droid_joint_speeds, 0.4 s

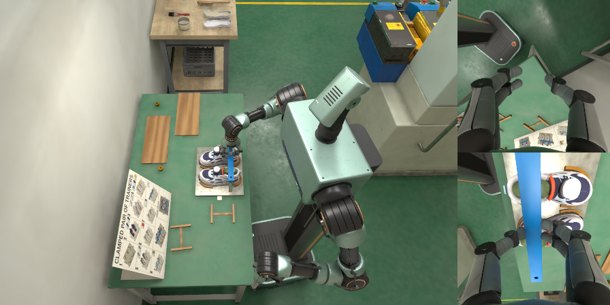R joints -25 37 134 33 -100 35, 282 -311 1033, 1 1 -100, 98 -18 1, 23, tips 0 -21 145, 12 19 146, -12 19 146. L joints -23 22 134 22 -109 -121, 284 282 1032, 0 0 -100, 74 68 0, 36, tips 0 27 146, 12 -26 147, -12 -26 146. Torso joints 928. Base. Camera 479 488 2323, -12 -53 -84, -98 20 2

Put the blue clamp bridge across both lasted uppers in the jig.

[-0.01, -0.08, -0.05, -0.08, 0.02, -0.07, 0.93, 0.000, 0.000, 0.000, 0.000, 0.000, 0.000, 0.000, 0.000, 0.000, 0.00, 0.00, 0.00, 0.00, 0.00, 0.00, 0.71, 0.000, 0.000, 0.000, 0.000, 0.000, 0.000, 0.000, 0.000, 0.000, 0.000, 0.000, 0.000, 0.000]
